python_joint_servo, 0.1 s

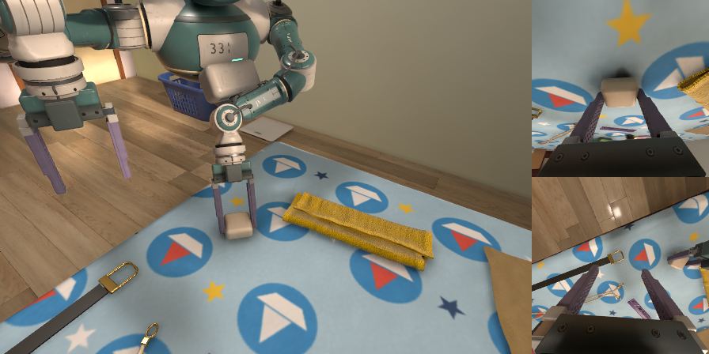R joints 94 56 -79 80 90 -105 24, 380 -320 204, 0 0 -100, 0 100 0, 80. L joints 72 -8 -104 72 45 -67 82, 400 -92 18, 49 -11 -86, 22 97 0, 59. Torso joints 209. Camera 816 -262 466, -71 40 -58, 47 88 3
right.servo_j([1.642, 0.978, -1.372, 1.395, 1.564, -1.832, 0.420])
right.gripper.move(0.080)
left.servo_j([1.259, -0.137, -1.811, 1.253, 0.787, -1.164, 1.423])
left.gripper.move(0.059)
torso.move(0.209)

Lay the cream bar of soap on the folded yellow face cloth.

left.servo_j([1.270, -0.135, -1.812, 1.263, 0.797, -1.166, 1.426])
left.gripper.move(0.053)
